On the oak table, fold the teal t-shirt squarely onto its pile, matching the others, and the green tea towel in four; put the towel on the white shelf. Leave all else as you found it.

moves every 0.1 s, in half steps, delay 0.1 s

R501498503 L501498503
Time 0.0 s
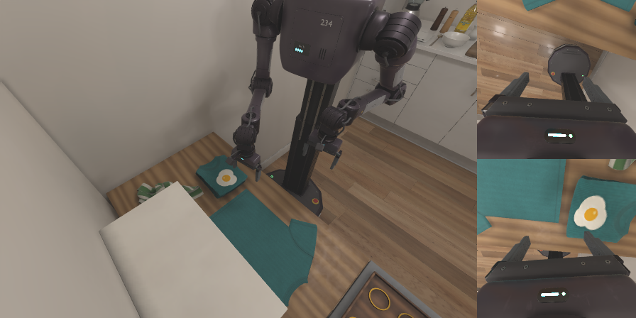C549 R504696399500600500421500561110e524645487 L577680401500600500421500562110e651633453

B502504498
B506513493
B511524486
B516535479
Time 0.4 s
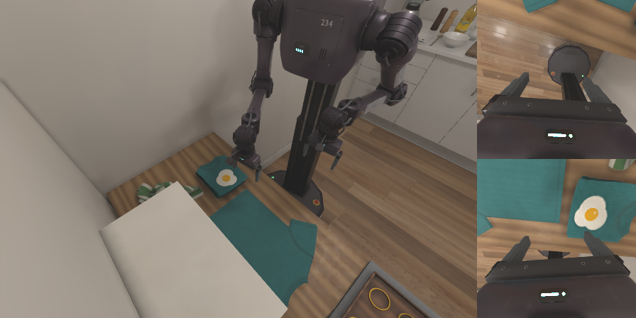C549 R504696398500600500422500563110e526645486 L577679398500600500422501563110e652633450

B521544474
B524550471
B524553470
R499500502 L499500502 B524552470
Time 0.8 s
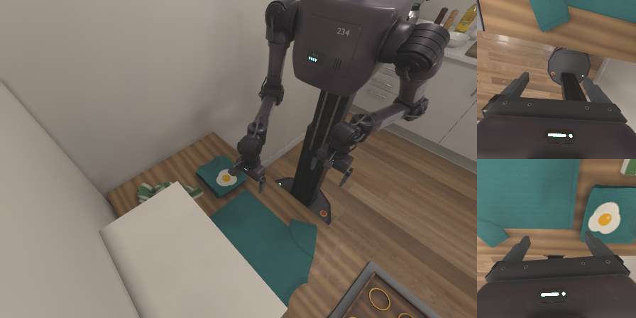C549 R508696383500600500427500569110e535645471 L581680378500600500427500569110e658633427

B522547472
B519539476
B514531482
B509520488
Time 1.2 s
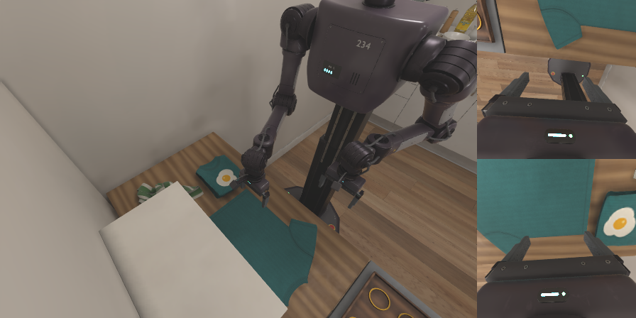C549 R510696369500600500433500575110e545645455 L583680357500600501433500575110e664633399

B504508495
hold
hold
hold
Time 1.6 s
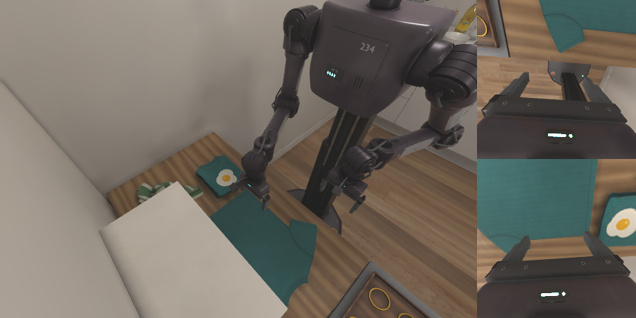C549 R510696368500600500434500575110e548645450 L583680355500600500435500576110e665633391

hold
hold
hold
hold
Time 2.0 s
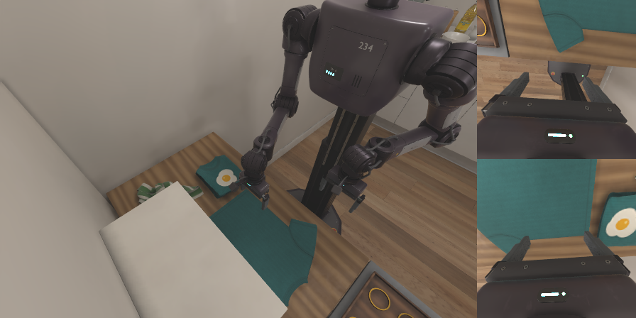C549 R510697368500600500434500575110e547645450 L583680355500600500434500576110e665633392

hold
hold
R501502503 L501502503
R500512500e499514497 L502512501e497516501
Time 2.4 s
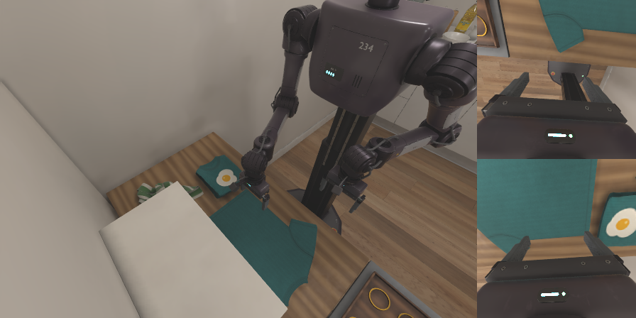C549 R510696368500600500434500575110e547645450 L583680355500600500435500576110e665633392

R500528500e499530497 L502528501e497532501
R501540503e500540500 L501542503e498542499
R501550503e500542500 L499550502e498542499
R501548503e501540498 L501548503e498542499
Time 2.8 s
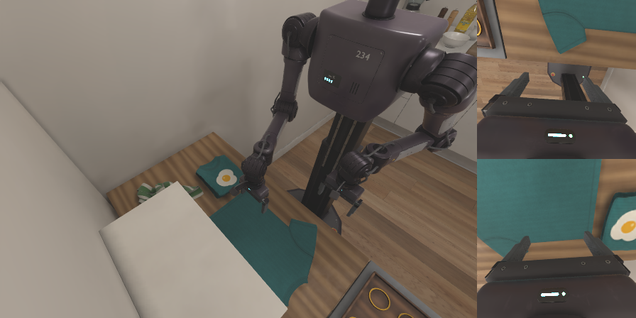C549 R510704368500600500434500576110e547651450 L583688355500600500435500576110e665639392

R501538503e499540497 L501538503e498540499
R502536501e498540499 L501536503e497542501
R502540501e498540499 L501540503e497542501
R501540503e499540497 L502540501e498542499
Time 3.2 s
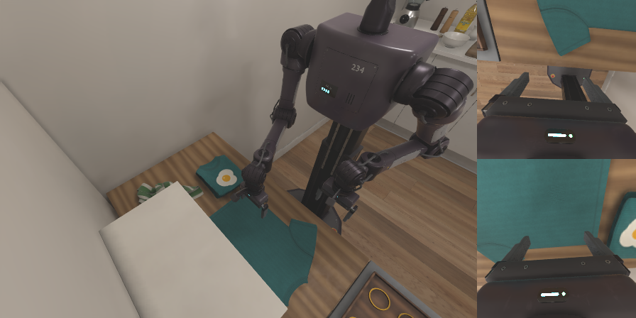C549 R510714368500600500434500576110e547660450 L583697355500600500435500576110e665648392

R499536502e501540498 L502536501e498542499
R501528503e499540497 L499528502e496544498
R501514503e498528499 L499514502e496530498
hold
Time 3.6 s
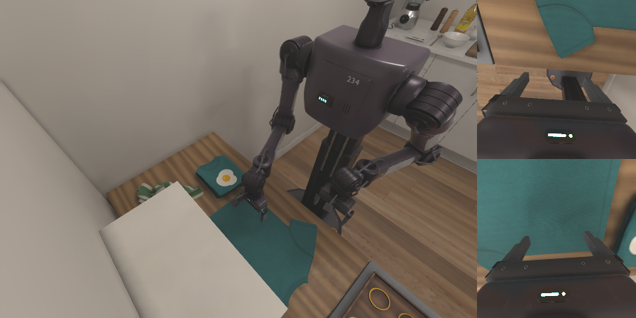C549 R510721368500600500434500575110e548669450 L583705355500600500435500576110e665657392

hold
R502500501
hold
R502500501500500500493 L501500503500500500493
R500502509496500503500 L496508503498496504500
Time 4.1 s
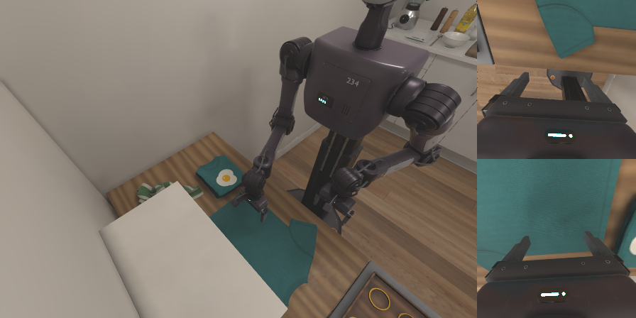C549 R510721368500600500434500575110e547670450 L583705355500600500435500576110e665658392

R498504521493500510485 L490518501493488508485
R498506529492500511500 L487522502491484509500
R498506529490500510480 L485522503490486510478
R496506528490500510500 L484522500490486510500
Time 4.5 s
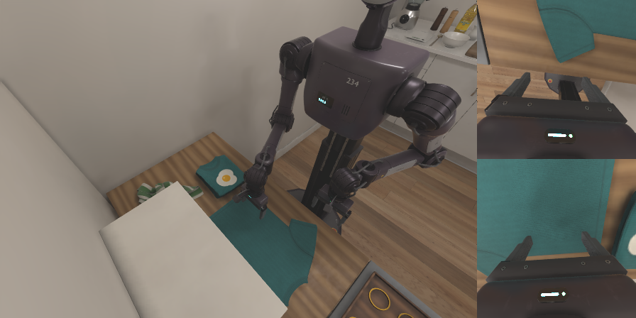C549 R510722371495600496434500575095e548671457 L581708355496600496429500570098e668657388

R496506528489500512493 L484522500489484508493
R498506529489500512500 L482522499488484509500
R498508529490500510493 L484522500490486510492
R497508526490500510500 L483522502491486509500
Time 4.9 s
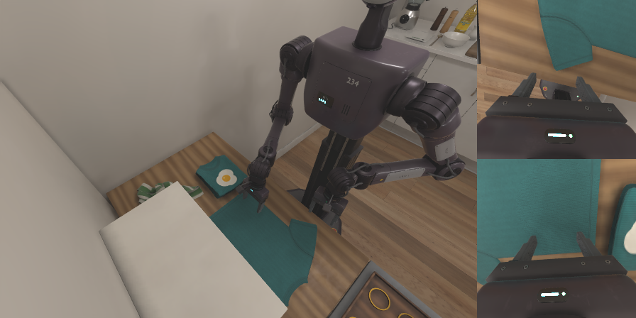C549 R509724377486598488434500575081e549671468 L577713354490599486421501562081e672655372

R496506528490500510492 L483522502489484508493
R496506528492500511500 L483522502489484508500
R496506528491500513493 L485522503489484508493
R496506528489500512500 L485522503489486508500
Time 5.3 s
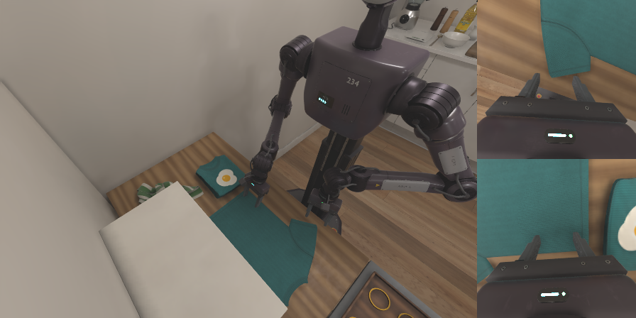C549 R508725383478596481434500575066e547668479 L573718354486596477415500552066e668653349

R498506529490502510493 L485522503490486506492
R498506529490502510500 L485522506490484506500
R496506528489500512492 L486524504488484505493
R498508529491500513500e474476540 L486524501488486505500
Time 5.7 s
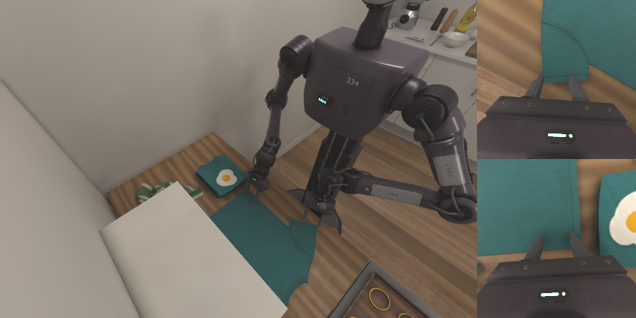C549 R508727389469591473435500576052e544664490 L570724354485593467409500541051e654650331

R499506527492500511500e474478536 L486522504488486505500
R499502518493500508500 L491514504492490502500
R501500507
R501500503 L504500502500500500500
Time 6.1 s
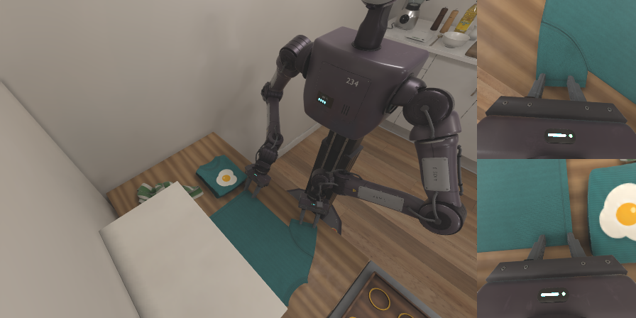C549 R507728394462587468435500576044e539660498 L566728354486589457405500531044e639650325

hold
hold
hold
hold
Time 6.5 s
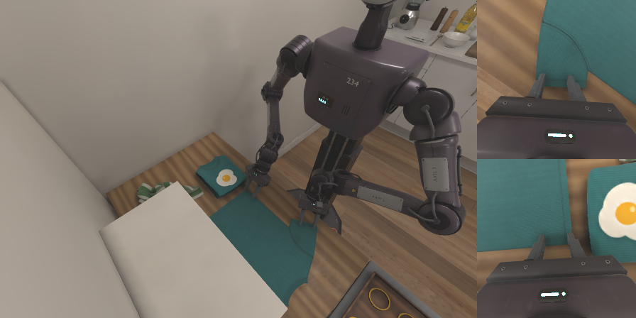C549 R507728394462587468435500576044e539660498 L566728354486589457405500531044e639650325

L502498505
hold
hold
R502502501 L502502501
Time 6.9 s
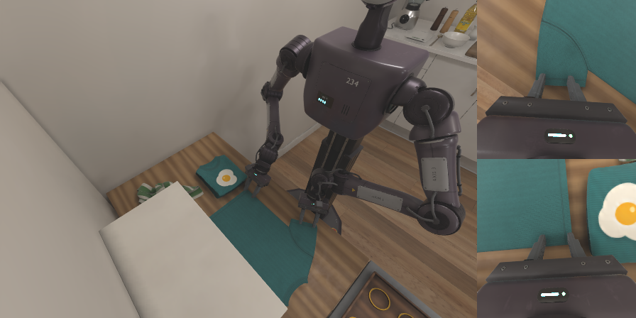C549 R507728394462587468435500576044e539660498 L567728354486589457405500531044e639650325

R503506499 L502506501
R503508499 L502508501
R502508501 L502508501
R502508501 L502508501
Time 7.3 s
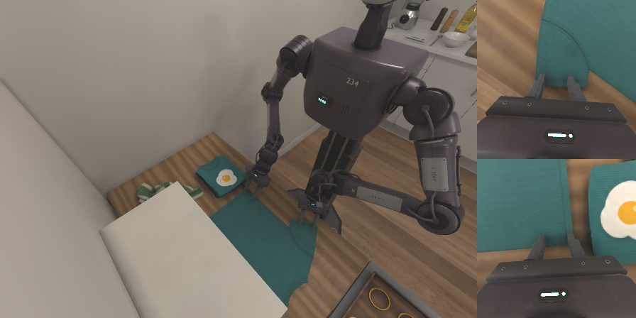C549 R507730394462587468435500576044e539660497 L567730354486589457405500531044e639651325

R502506501 L502508501
R502504501
hold
hold
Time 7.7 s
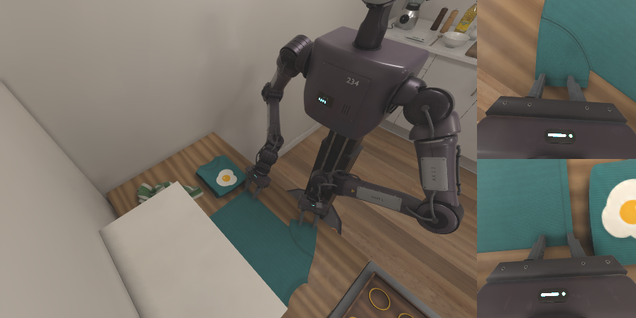C549 R507730394462587467435500576044e539660497 L567731354486589457405500531044e639651326

R503504499500500500494 L500502500500500500493
R505504498500500500490 L499502502500500500490
R506504497 L497502501
R506504497501498498490 L497502501
R505504498501500498490 L499502502500500500492
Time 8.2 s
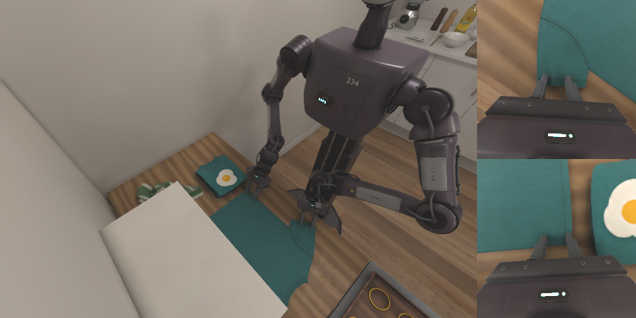C549 R508730393462586467435500576034e539661497 L566731354486589457405500531034e638651326

R505504498500500500490 L499502502500500500490
R505504498500500500494 L499502502500500500495
R505504498500500500490 L499502502500500500490
R506504497 L499502502
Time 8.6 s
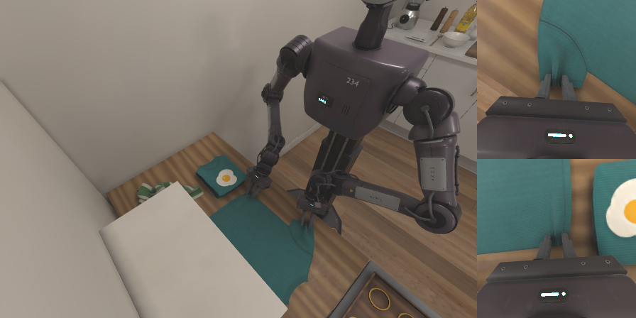C549 R508730392462586467435500576015e539661496 L565731355486589457405500531015e638652326

R506504497501498498496 L499502502500500500496
R506504497 L497502501
R506504497500500500497 L497502501500500500497
R506504497
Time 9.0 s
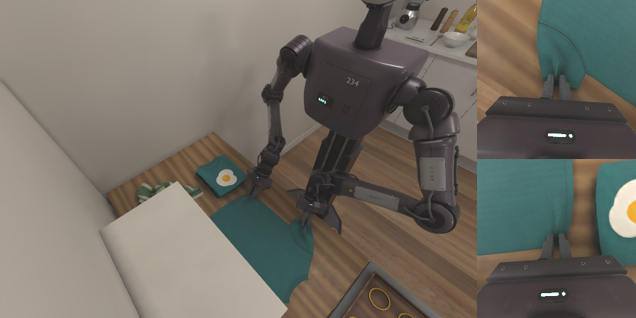C549 R509730391462586467435500576005e539661495 L565731355486589457405500531006e638652326

R505504498500500500495 L497502501500500500495
R506504497
R506504497501500498500 L499502502
hold
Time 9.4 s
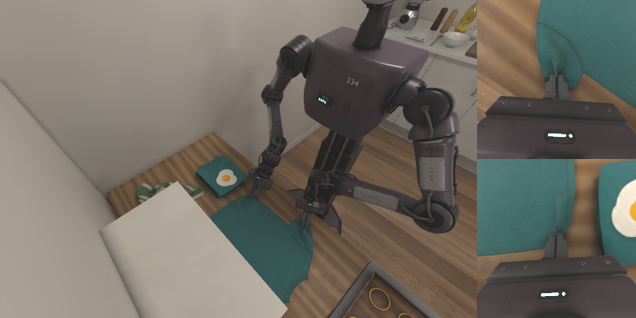C549 R510730390462586467435500576003e539662494 L564731355486589457405500531004e637652327

hold
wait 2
R505500503 L502498501
R507496504501500498500 L505496503501502498500
R509494505 L509494505
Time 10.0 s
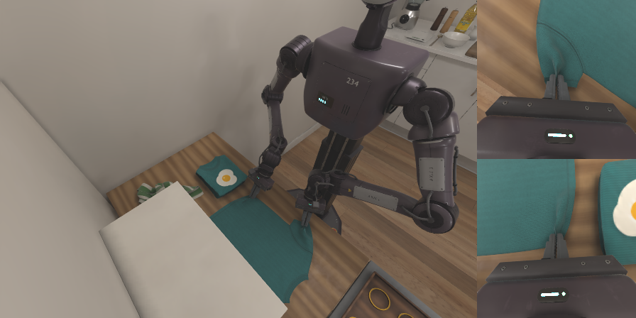C549 R510730390462587467435500576003e539662494 L564730355486589457405500532004e637652327

R511494506503500499500 L511494506503502499500
R512496507504500497500 L512494507503504499500
R512496507 L515498506503504499500
R514498508501500498500 L515500506503502499500
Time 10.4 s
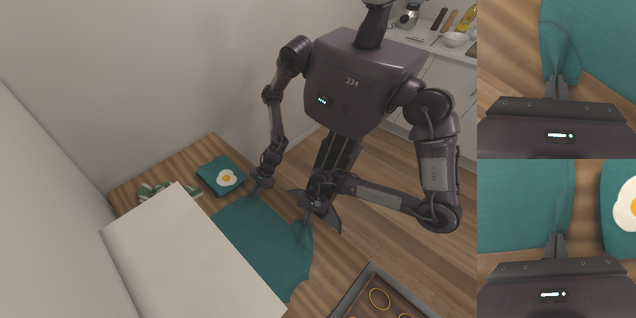C549 R512729391464588469435500576003e539662495 L566729356486590459406500534004e640652327

R516500509502500496500 L516500509504502500500
R519500508 L516498509505502498500
R519498508501500498500 L518498510505502498500
R519498510504500497500 L521500511505502498500
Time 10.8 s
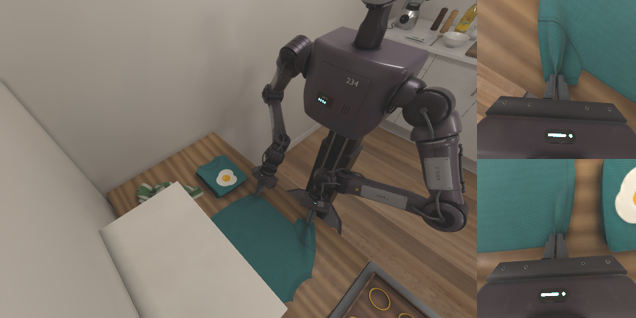C549 R516729393466589470435501576003e540661496 L569729358486592463406500535004e644651327

R521500511504500497500 L523500512504502497500
R523500512504500497500 L524500511505502498500
R525500513502500496500 L523500512505504498500
R526500512502500496500 L526500514506504497500
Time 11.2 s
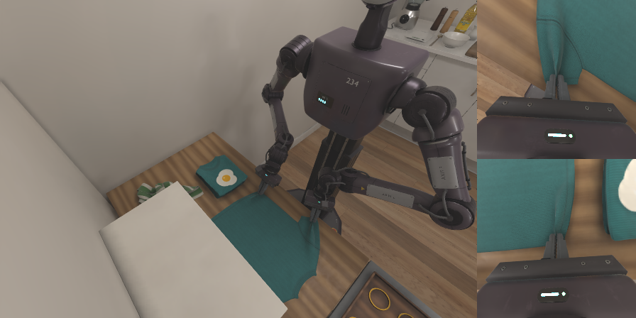C549 R521729395468590472435500576003e540661496 L574729360487594467407500537004e649650329

R527500513504500497500 L529500513506502497500
R528500515505500496500 L530500516508502498500
R530500516505500496500 L530500516508502498500
R533500515504500497500 L532500517509502496500
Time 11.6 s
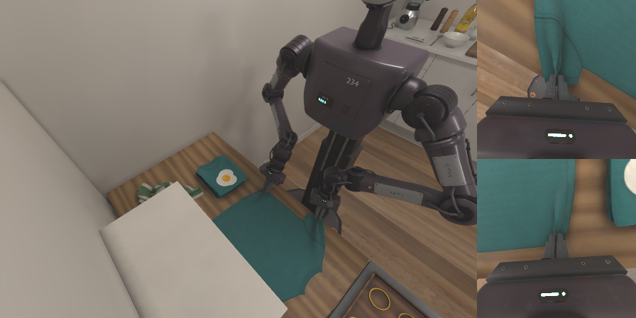C549 R527730398471592475435500576003e540660497 L580730363488596473408500539004e656649331

R534498516502500496500 L533500515509504496500
R534498516503500495500 L536500517509504496500
R533500518505500496500 L533500518506502497500
R519500510 L521500511504500497500
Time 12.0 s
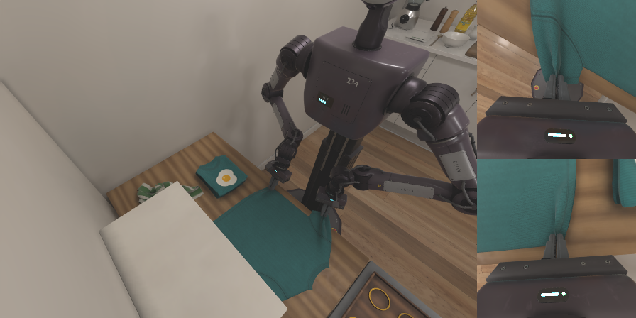C549 R534729401473594477435500576003e539660498 L588730366491598480409500541004e667647338

hold
hold
R501500503
hold
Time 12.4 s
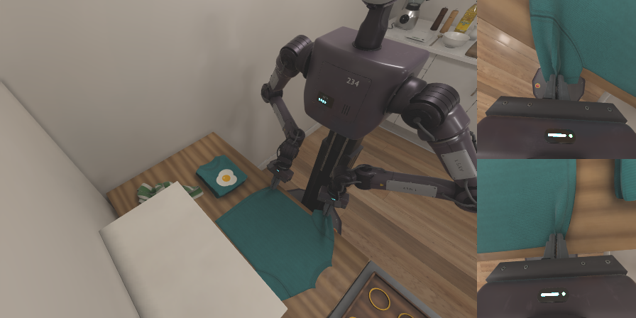C549 R535729402474594478435500576003e538660497 L589730367492598481409500541004e669646339

hold
Le496492486
Le491490475
Le488490475
Le486494479
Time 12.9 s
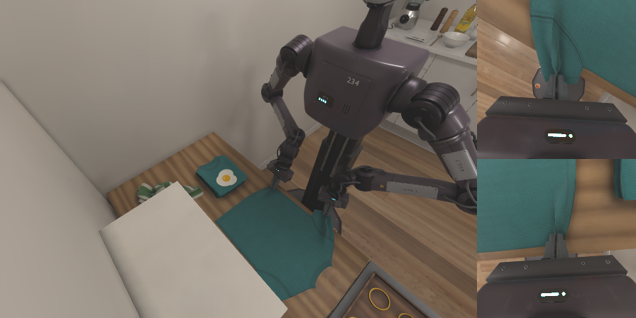C549 R536730402474594478435500576003e538660498 L589730367491598481409500541004e667645336

Le486494479
Le484496480
Le481498481
Le478500481
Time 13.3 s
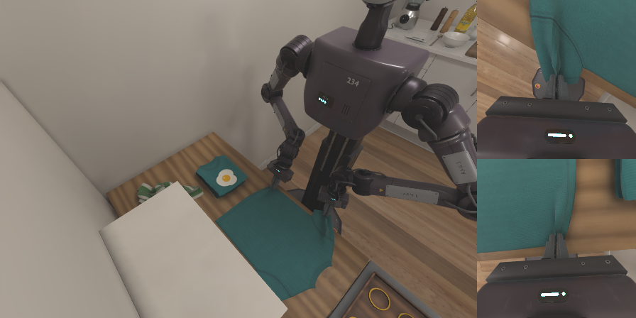C549 R536729402474594478435500576003e538660498 L589730367491598481409500541004e663643330

Le476500482
Le472500480
Le468502480
Le466500479
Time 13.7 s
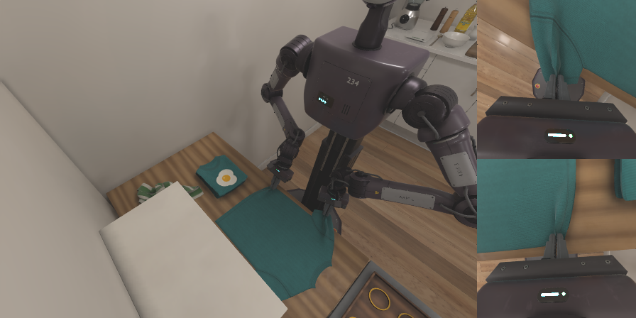C549 R536729402474594478435500576003e538660498 L589730367491598481409500541004e657643326

Le464500478
Le460498478
Re490498501 Le457496479
Re461492497
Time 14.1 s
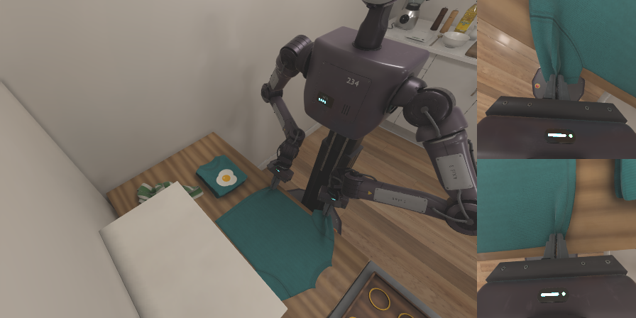C549 R536730402474594478435500576003e538660498 L589730367491598481409500541004e649642321

R500500500e434486492
Re426480490
Re433478489
Re418472483
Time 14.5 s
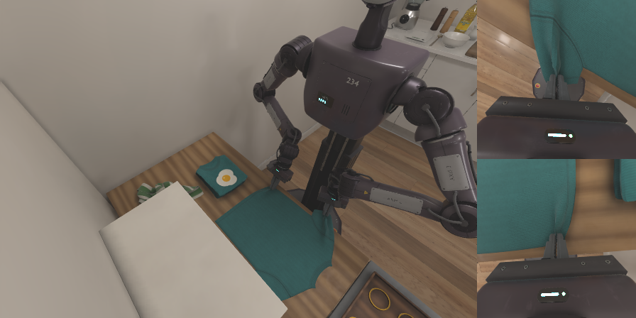C549 R535730402474594478435500576003e529657496 L589730367492598481409500541004e646642319

Re438474485
Re453478486
Re457480483
Re445476472
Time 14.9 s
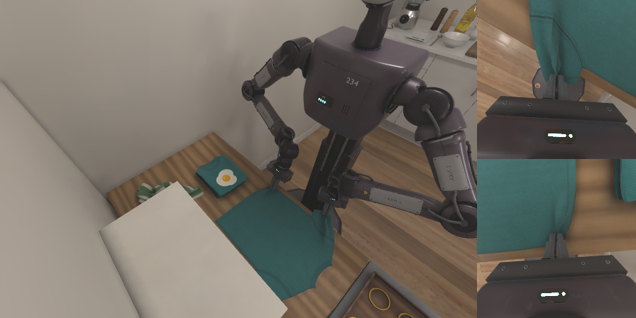C549 R535730402474594477435500576003e515652493 L589730367492598481409500541004e646642319

Re457480474
R504500502501500498500e469484477
Re468484471
Re470486468
